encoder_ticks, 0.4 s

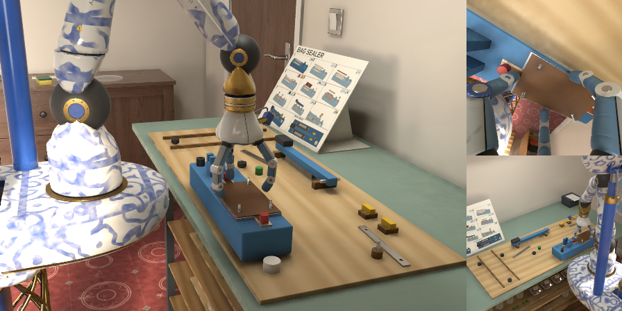R joints 12 6 -11 135 2 38 66, 344 -116 96, 1 0 -100, 0 -100 0, 90, tips 0 -53 147, 46 27 146, -46 27 147. Torso joints 526. Base. Camera 16 -990 470, 32 89 -32, 94 -33 2
2186,2120,1928,3585,2072,2480,2795,90,0,-53,147,46,27,146,-46,27,147,526,0,0,2048

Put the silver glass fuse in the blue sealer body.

2181,2064,1926,3552,2054,2570,2812,90,0,-54,146,46,27,146,-46,27,147,526,0,0,2048
